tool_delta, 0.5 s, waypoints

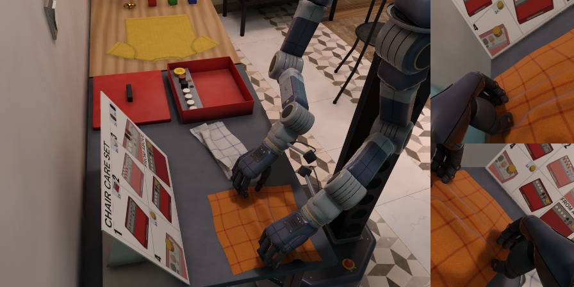R 121 836 702, -8 100 -4, -86 -9 -50, 27, tips 14 23 125, 21 65 126, 4 64 125, -13 65 122, -27 68 109. L 161 837 515, -13 99 -4, 92 14 37, 20, tips 16 -27 123, 21 -61 125, 4 -64 125, -13 -64 122, -28 -66 109. Base. Camera 1633, 2 69 73, 100 -3 0

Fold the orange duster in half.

R499500506490499501491t501500500i500489500m500490500r500489500l500490500 L500502505509500500480t499494501i500509500m500509500r500511500l500512500
